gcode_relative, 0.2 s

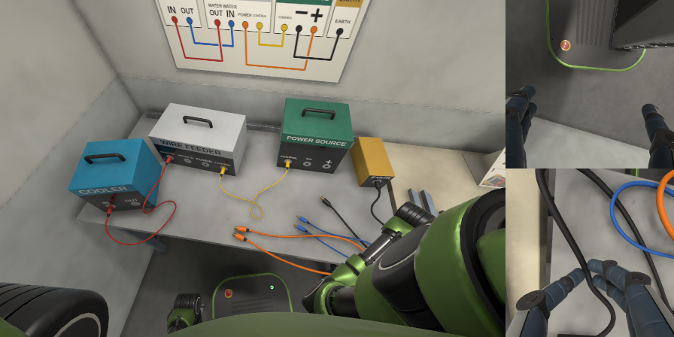R 253 -560 928, 6 0 -100, -1 100 0, 5, tips 0 -14 146, 12 6 147, -12 10 148. L 36 215 653, -1 0 -100, -100 0 1, 126, tips 0 75 145, 12 -74 147, -12 -74 147. Base. Head -7 57. Camera 99 -9 1722, 54 -6 -84, -12 -99 0

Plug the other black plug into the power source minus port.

T1 G91 G1 X2.0 Y0.6 Z-0.3 A0.0 B0.0 C0.0 S0.0
